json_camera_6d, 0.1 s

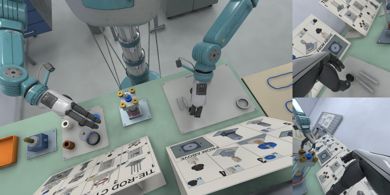R -187 58 512, 54 46 70, 67 27 -69, 96, tips 15 -12 123, 21 106 124, 4 106 125. L 192 35 648, 10 43 90, 6 -90 42, 40, tips 15 -19 124, 24 -74 125, 7 -74 125. Base. Camera 669, -10 -43 -90
{"right": {"position": [-0.187, 0.058, 0.512], "rotation": [0.510, -0.847, 0.154, 0.666, 0.275, -0.694], "gripper": 0.096, "thumb": [0.015, -0.012, 0.123], "index": [0.021, 0.106, 0.124], "middle": [0.004, 0.106, 0.125]}, "left": {"position": [0.192, 0.035, 0.648], "rotation": [-0.993, -0.014, 0.121, 0.065, -0.903, 0.424], "gripper": 0.040, "thumb": [0.015, -0.019, 0.124], "index": [0.024, -0.074, 0.125], "middle": [0.007, -0.074, 0.125]}, "base": [0.000, 0.000, 0.000]}

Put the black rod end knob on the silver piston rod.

{"right": {"position": [-0.187, 0.058, 0.512], "rotation": [0.510, -0.847, 0.154, 0.666, 0.275, -0.694], "gripper": 0.096, "thumb": [0.015, -0.012, 0.123], "index": [0.021, 0.106, 0.124], "middle": [0.004, 0.106, 0.125]}, "left": {"position": [0.193, 0.043, 0.668], "rotation": [-0.993, -0.015, 0.121, 0.065, -0.903, 0.424], "gripper": 0.040, "thumb": [0.015, -0.019, 0.124], "index": [0.023, -0.075, 0.125], "middle": [0.007, -0.075, 0.125]}, "base": [0.000, 0.000, 0.000]}
